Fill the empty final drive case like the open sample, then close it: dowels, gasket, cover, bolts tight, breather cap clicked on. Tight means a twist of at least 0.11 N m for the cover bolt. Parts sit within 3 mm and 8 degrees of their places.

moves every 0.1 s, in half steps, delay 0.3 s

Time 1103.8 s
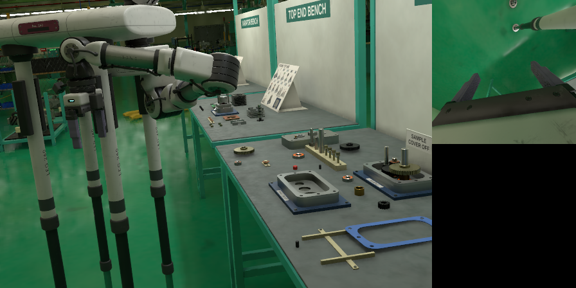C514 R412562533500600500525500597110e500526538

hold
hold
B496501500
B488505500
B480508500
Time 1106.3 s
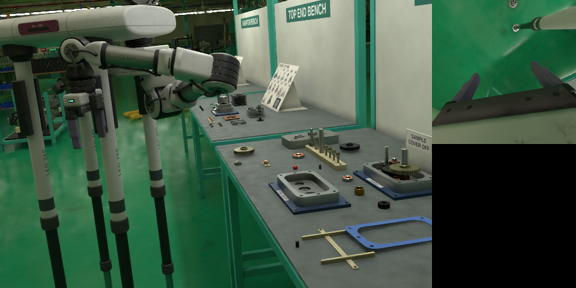C514 R412562532500600500525500597110e499526538

hold
B498501500
B490504500
B481508500
B478510500
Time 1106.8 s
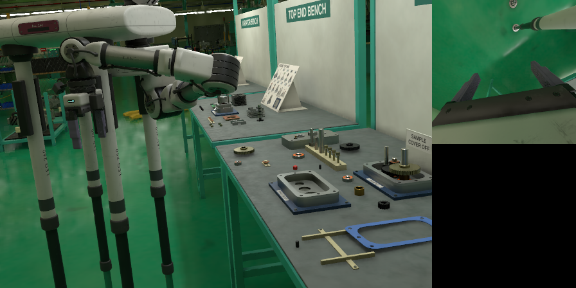C514 R412562532500600500525500597110e499526538

B485507500
hold
hold
hold
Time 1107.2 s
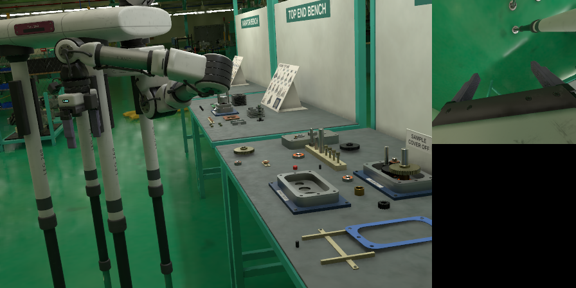C514 R406562537500600500525500597110e494526542

hold
hold
hold
hold
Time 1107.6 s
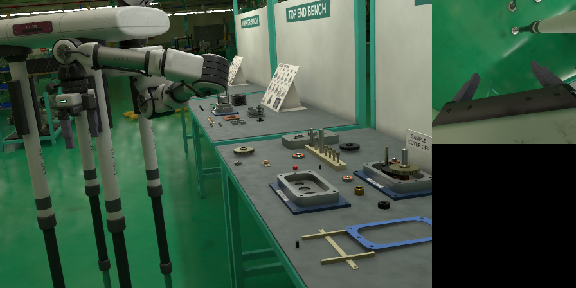C514 R406562537500600500525500597110e493526543

B505498500
B515494500
B522491500
B519492500
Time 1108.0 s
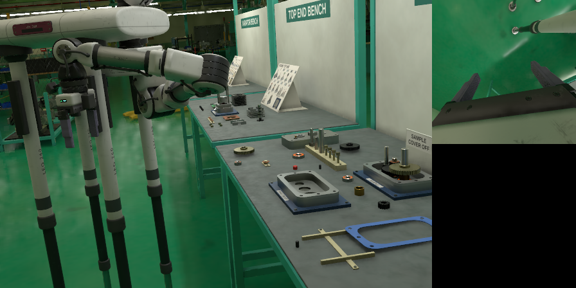C514 R406562538500600500525500597110e493526543

hold
hold
hold
hold
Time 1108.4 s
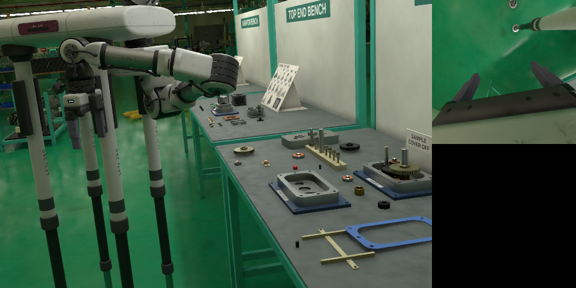C514 R413562532500600500525500597110e499526538

hold
hold
hold
hold
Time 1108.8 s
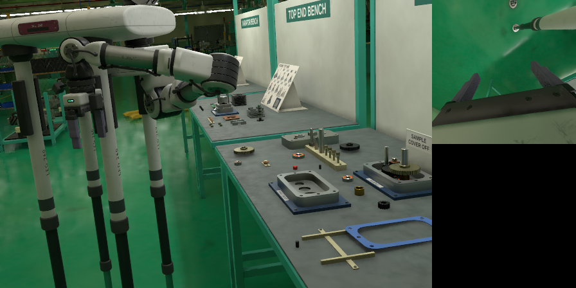C514 R412562533500600500525500597110e499526538

hold
B494503500
B484507500
B478509500
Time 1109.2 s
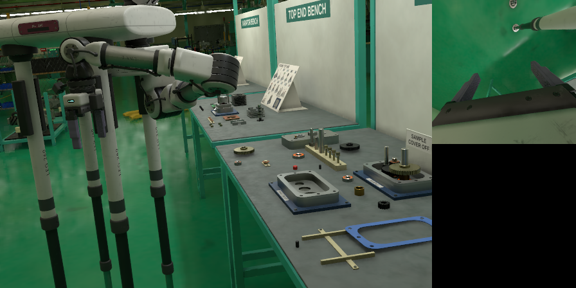C514 R412562533500600500525500597110e499526538

B483508500
hold
hold
hold
